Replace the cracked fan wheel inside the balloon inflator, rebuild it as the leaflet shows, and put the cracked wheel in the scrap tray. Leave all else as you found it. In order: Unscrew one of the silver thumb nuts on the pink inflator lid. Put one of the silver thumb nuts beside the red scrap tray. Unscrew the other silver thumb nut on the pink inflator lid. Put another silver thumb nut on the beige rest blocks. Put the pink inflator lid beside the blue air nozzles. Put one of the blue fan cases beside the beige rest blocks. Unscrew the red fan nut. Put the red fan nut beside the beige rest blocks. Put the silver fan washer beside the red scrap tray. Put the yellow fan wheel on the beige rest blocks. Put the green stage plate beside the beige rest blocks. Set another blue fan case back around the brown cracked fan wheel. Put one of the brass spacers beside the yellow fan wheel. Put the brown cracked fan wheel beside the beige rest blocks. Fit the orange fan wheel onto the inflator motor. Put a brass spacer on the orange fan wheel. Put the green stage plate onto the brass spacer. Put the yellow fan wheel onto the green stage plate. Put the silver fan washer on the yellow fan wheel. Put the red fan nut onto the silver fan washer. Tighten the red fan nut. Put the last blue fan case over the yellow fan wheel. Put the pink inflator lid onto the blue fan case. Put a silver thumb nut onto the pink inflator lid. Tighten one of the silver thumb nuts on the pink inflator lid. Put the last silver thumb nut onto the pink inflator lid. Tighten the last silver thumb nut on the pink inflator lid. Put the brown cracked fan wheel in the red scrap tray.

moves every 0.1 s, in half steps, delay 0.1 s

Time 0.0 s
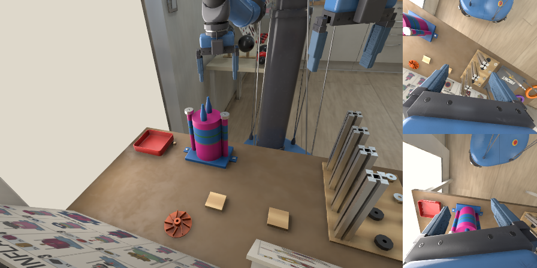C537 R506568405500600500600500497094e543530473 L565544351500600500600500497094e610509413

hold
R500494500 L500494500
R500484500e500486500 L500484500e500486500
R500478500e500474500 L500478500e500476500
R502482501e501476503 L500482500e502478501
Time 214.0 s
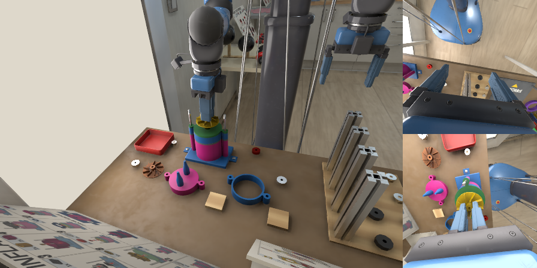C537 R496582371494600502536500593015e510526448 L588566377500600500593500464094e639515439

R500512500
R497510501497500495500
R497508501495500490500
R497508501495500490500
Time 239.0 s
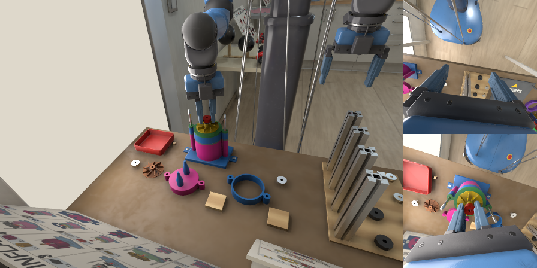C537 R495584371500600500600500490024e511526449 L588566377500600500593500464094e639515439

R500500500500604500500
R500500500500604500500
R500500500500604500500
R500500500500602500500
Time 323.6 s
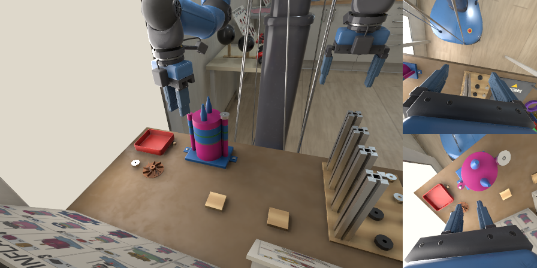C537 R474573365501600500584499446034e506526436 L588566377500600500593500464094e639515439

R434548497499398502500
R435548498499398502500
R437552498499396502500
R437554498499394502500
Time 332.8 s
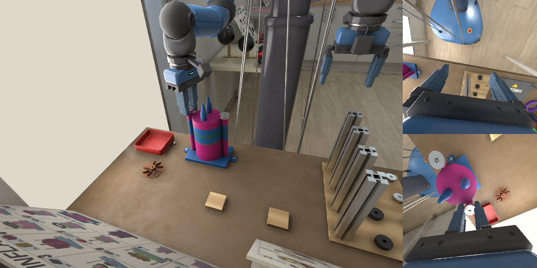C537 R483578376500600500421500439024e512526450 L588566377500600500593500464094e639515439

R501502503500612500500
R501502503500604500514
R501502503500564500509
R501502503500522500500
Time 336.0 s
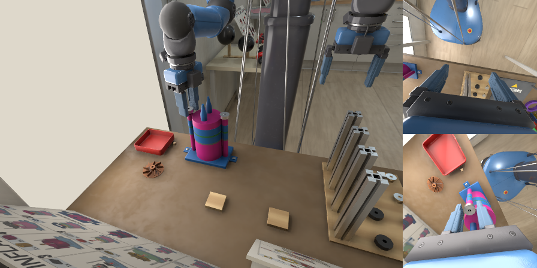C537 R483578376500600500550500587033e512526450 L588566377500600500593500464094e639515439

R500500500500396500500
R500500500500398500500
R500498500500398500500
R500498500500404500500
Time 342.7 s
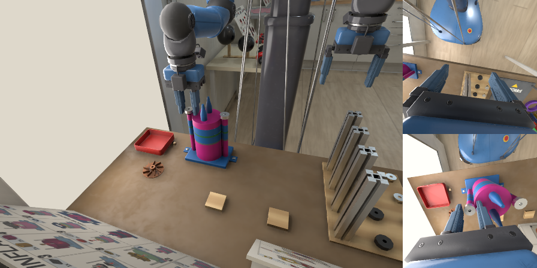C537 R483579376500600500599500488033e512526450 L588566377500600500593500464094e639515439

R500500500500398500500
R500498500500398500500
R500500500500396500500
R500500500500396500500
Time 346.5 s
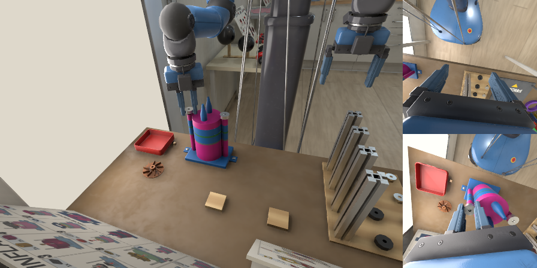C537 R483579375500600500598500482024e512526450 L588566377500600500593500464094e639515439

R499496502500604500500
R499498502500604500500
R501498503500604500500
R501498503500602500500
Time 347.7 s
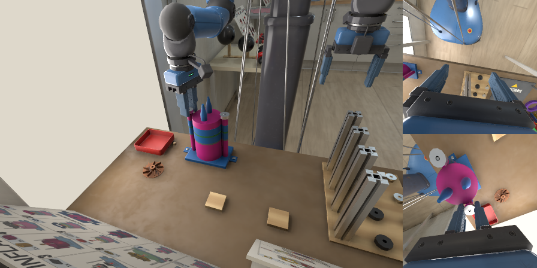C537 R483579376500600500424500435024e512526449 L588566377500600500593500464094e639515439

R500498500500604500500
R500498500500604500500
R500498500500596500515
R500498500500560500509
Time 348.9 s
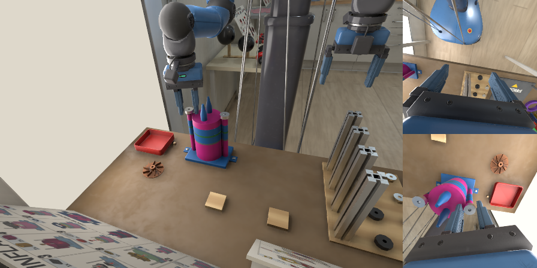C537 R483579376500600500404500473033e512526449 L588566377500600500593500464094e639515439

R500500500500398500500
R500500500500398500500
R500500500500398500500
R502500501500396500500
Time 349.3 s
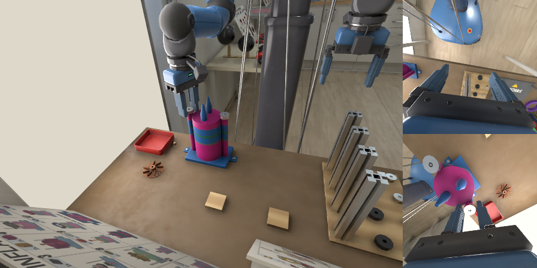C537 R483579375500600500442500419033e512526449 L588566377500600500593500464094e639515439

R502500501500396500500
R500498500500398500500
R499498502500398500500
R499500502500398500500
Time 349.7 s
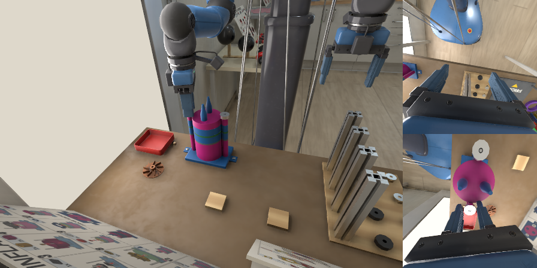C537 R483579376500600500517500401033e512526450 L588566377500600500593500464094e639515439

R500500500500398500500
R500500500500396500500
R500500500500396500500
R500500500500398500500
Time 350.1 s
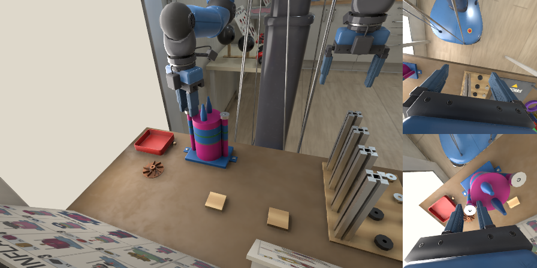C537 R483579376500600500582500442033e512526450 L588566377500600500593500464094e639515439

R500500500500398500500
R500500500500396500500
R500498500502396501500
R500498500502398501500
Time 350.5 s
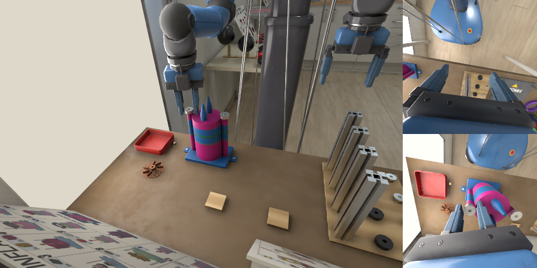C537 R483579376500600500599500517033e512526450 L588566377500600500593500464094e639515439

R500500500500398500500
R500500500500396500500
R500500500500396500500
R500500500500398500500
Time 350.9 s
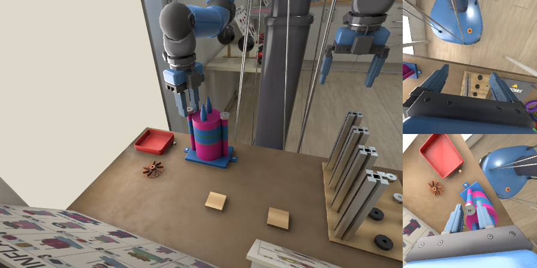C537 R483579376500600500558500582033e512526450 L588566377500600500593500464094e639515439

R500500500500398500500
R500498500500398500500
R500498500500396500500
R500500500500396500500
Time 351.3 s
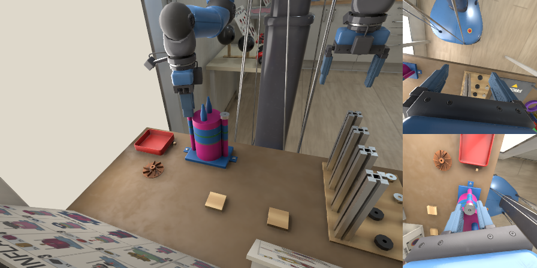C537 R483579376500600500483500599033e512526450 L588566377500600500593500464094e639515439

R500500500500404500500
R500500500500442500500
R500500500500480500500
hold
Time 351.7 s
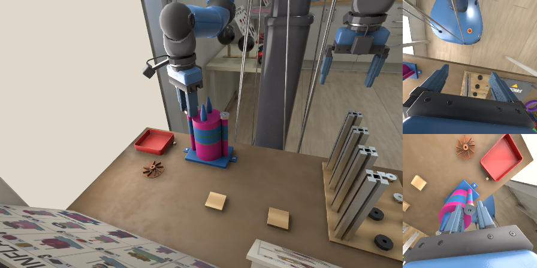C537 R483579376500600500441500581033e512526450 L588566377500600500593500464094e639515439

R500498500500500500487
hold
R500500500
hold
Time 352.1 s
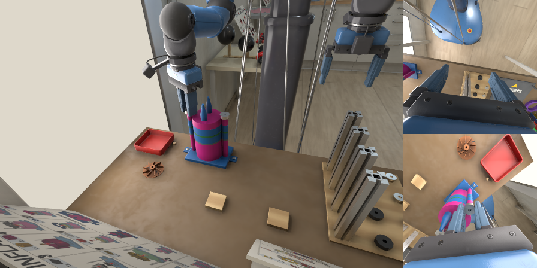C537 R483579376500600500441500581024e512526449 L588566377500600500593500464094e639515439

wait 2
R500500500500544500500
R500500500500588500500
R500500500500602500500
R500500500500602500500
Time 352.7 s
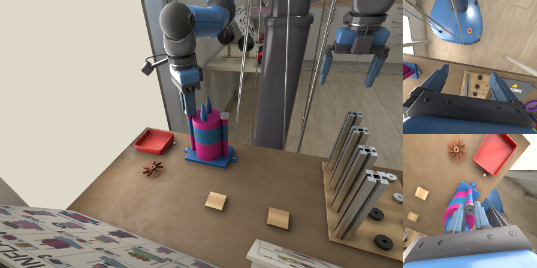C537 R483579376500600500479500598024e512526449 L588566377500600500593500464094e639515439

R500500500500602500500
R499500502500604500500
R499500502500604500500
R499500502500602500500
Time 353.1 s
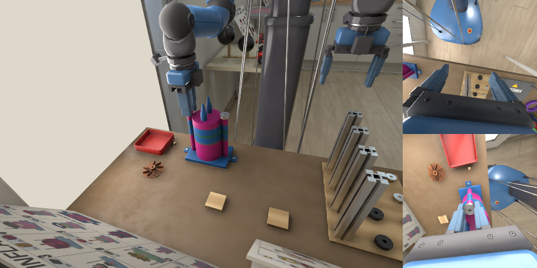C537 R483579375500600500555500584024e512526449 L588566377500600500593500464094e639515439

R499500502500602500500
R499500502500604500500
R499500502500604500500
R499500502500602500500
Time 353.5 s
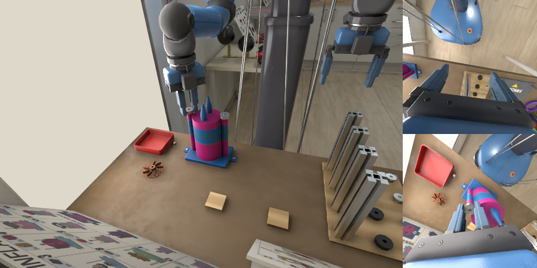C537 R483579375500600500598500520024e512526450 L588566377500600500593500464094e639515439

R499500502500602500500
R499500502500602500500
R499500502500604500500
R499500502500604500500
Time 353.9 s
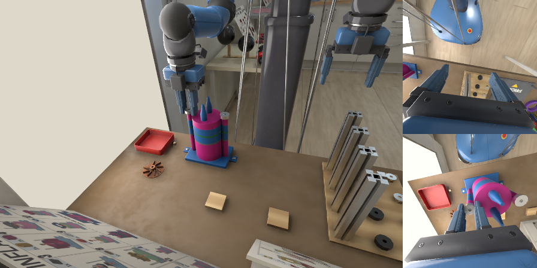C537 R483579375500600500584500446024e512526450 L588566377500600500593500464094e639515439

R501500503500602500500
R501500503500602500500
R501500503501604498500
R502500501501604498500
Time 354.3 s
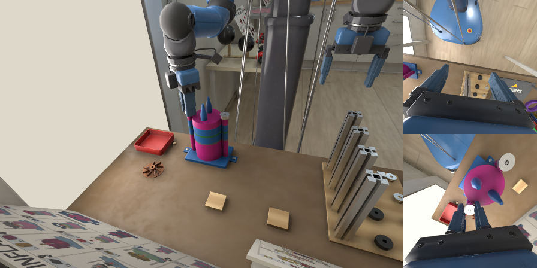C537 R483579375500600500521500402024e512526450 L588566377500600500593500464094e639515439

R500500500500602500500
R500500500500602500500
R500500500500604500500
R500500500500604500500
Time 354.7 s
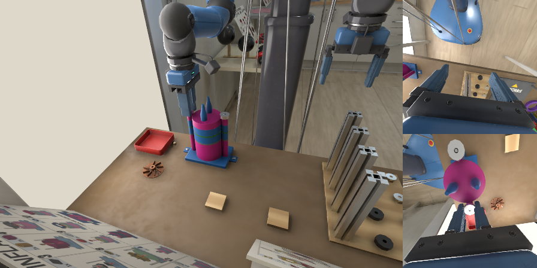C537 R483579376500600500445500416024e512526450 L588566377500600500593500464094e639515439

R500500500500602500500
R500500500500602500500
R500500500500604500500
R500500500500596500514
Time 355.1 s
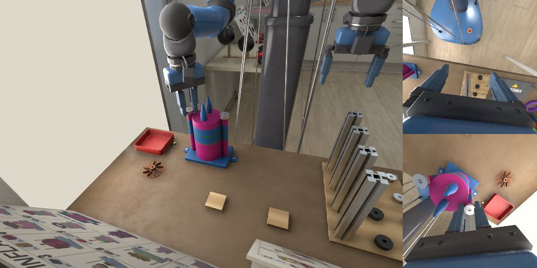C537 R483579376500600500402500479024e512526450 L588566377500600500593500464094e639515439

R500500500500560500509
hold
hold
R500500500500500500500
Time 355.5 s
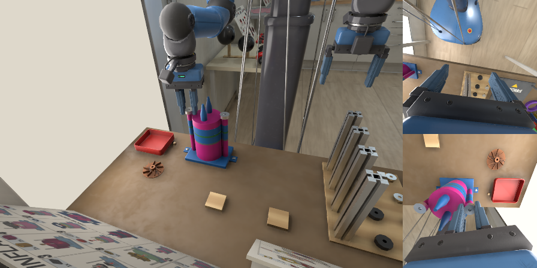C537 R483579376500600500401500516033e512526450 L588566377500600500593500464094e639515439

hold
R500500500500492500500
R500500500500456500500
R500500500500418500500
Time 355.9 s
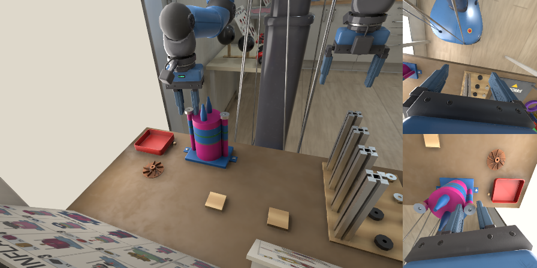C537 R483579376500600500400500509033e512526450 L588566377500600500593500464094e639515439

R500500500500400500500
R500500500500398500500
R500500500500398500500
R500498500500398500500
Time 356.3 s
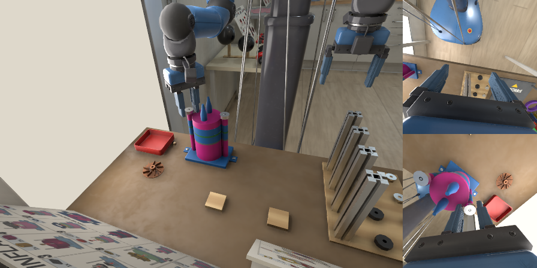C537 R483579375500600500421500439033e512526450 L588566377500600500593500464094e639515439

R500498500500396500500
R500500500500396500500
R499500502500396500500
R501500503500398500500
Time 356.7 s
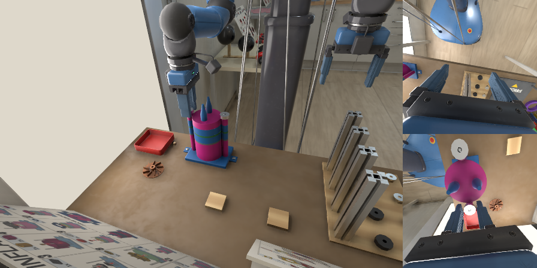C537 R483579375500600500487500401033e512526450 L588566377500600500593500464094e639515439

R500500500500398500500
R500500500500396500500
R500498500500396500500
R500500500500398500500
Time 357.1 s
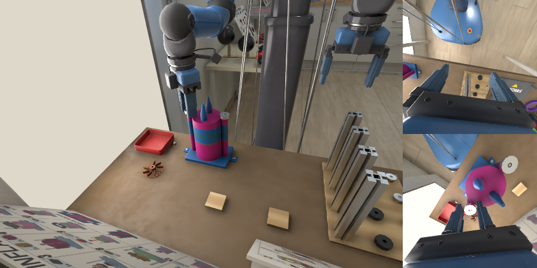C537 R483579376500600500561500421033e512526450 L588566377500600500593500464094e639515439

R500500500500398500500
R500500500502396501500
R500498500500398500500
R500500500500398500500
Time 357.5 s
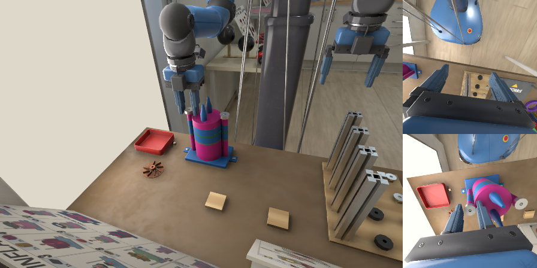C537 R483579376500600500599500488033e512526450 L588566377500600500593500464094e639515439

R500500500500398500500
R500500500500396500500
R500500500500396500500
R500500500500396500500
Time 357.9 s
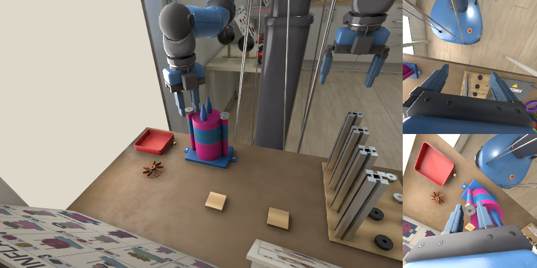C537 R483579376500600500579500561033e512526449 L588566377500600500593500464094e639515439

R500498500500398500500
R500498500500398500500
R500500500500398500500
R500500500498398499500
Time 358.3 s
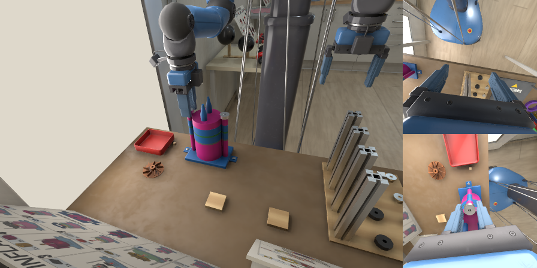C537 R483579376500600501513499599033e512526449 L588566377500600500593500464094e639515439

R500500500498396499500
R500500500500404500500
R500500500500442500500
R500500500500480500500
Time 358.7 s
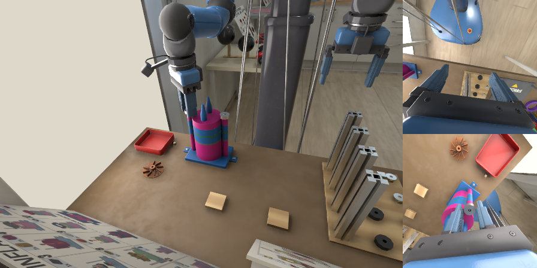C537 R483579376500600500444500583033e512526449 L588566377500600500593500464094e639515439

hold
R500498500500500500484
hold
R500500500
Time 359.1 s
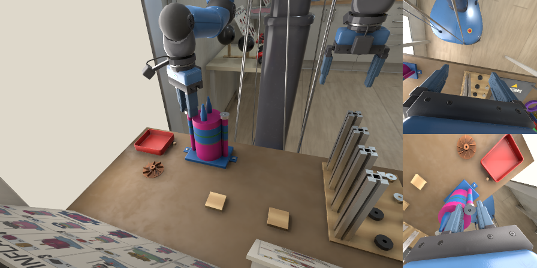C537 R483579376500600500441500581033e512526449 L588566377500600500593500464094e639515439

hold
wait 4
R500500500500500500490
hold
R500502500
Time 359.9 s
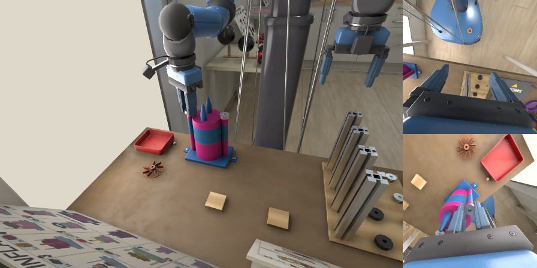C537 R483579376500600500441500581023e512526449 L588566377500600500593500464094e639515439

hold
hold
hold
hold
R500502500500546500500
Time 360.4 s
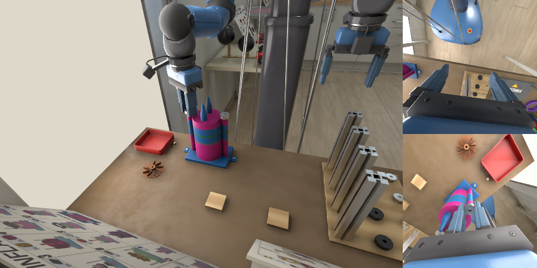C537 R483579376500600500441500581023e512526449 L588566377500600500593500464094e639515439

R500502500500590500500
R500502500500606500500
R500502500500608500500
R500502500500610500500
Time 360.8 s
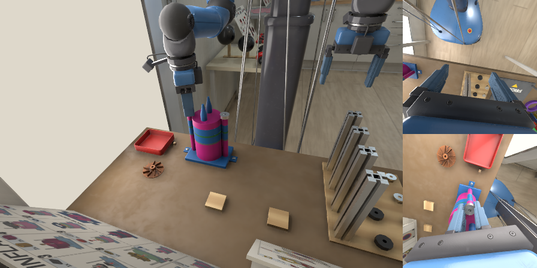C537 R483579375500600500511500599023e512526450 L588566377500600500593500464094e639515439

R500502500500608500500
R500502500500608500500
R500502500500608500500
R500502500500608500500
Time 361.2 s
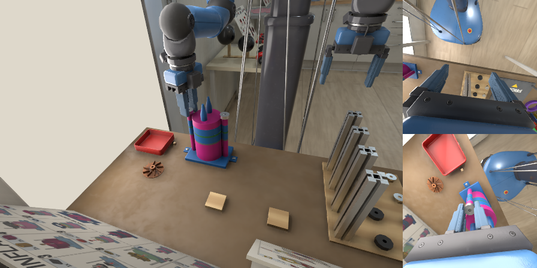C537 R483579375500600500580500560023e512526450 L588566377500600500593500464094e639515439

R500502500500610500500
R500502500500610500500
R500502500500608500500
R500502500500610500500
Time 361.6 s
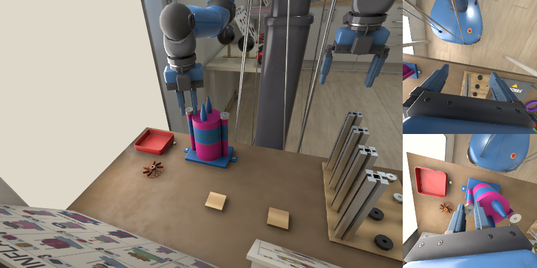C537 R483579375500600500599500483023e512526450 L588566377500600500593500464094e639515439

R500502500501610498500
R500502500501610498500
R500502500500610500500
R500502500500610500500
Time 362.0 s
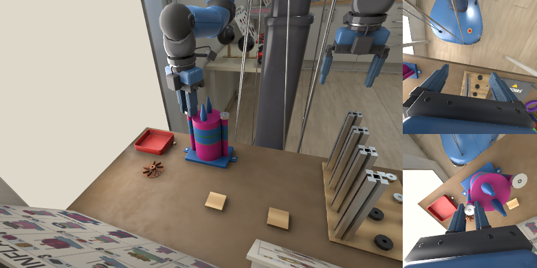C537 R483579375500600500555500417023e512526450 L588566377500600500593500464094e639515439

R500502500500610500500
R500502500500610500500
R500502500500608500500
R500502500500596500500
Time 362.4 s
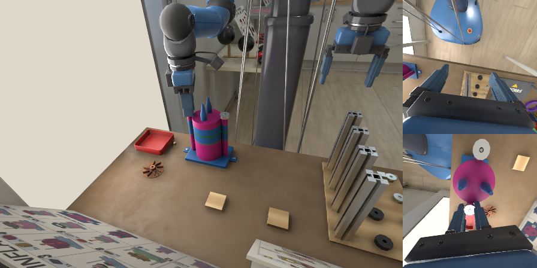C537 R483579376500600500479500402023e512526450 L588566377500600500593500464094e639515439

R500502500500582500500
R500502500500564500500
R500502500500548500500
R500502500500528500500
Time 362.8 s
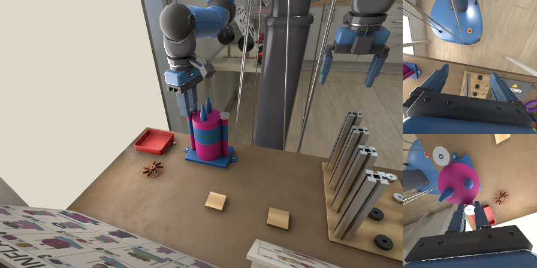C537 R483579375500600500437500422023e512526449 L588566377500600500593500464094e639515439

hold
hold
R499502502500506500515
R499502502500506500510
R499502502500504500500
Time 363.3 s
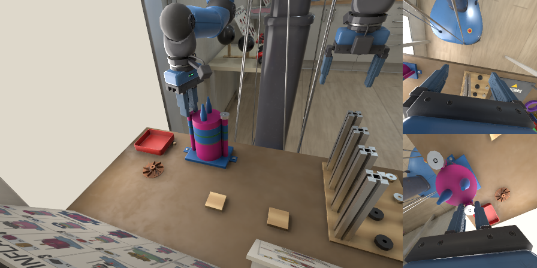C537 R483579375500600500434500425024e512526450 L588566377500600500593500464094e639515439

hold
hold
R500500500
hold
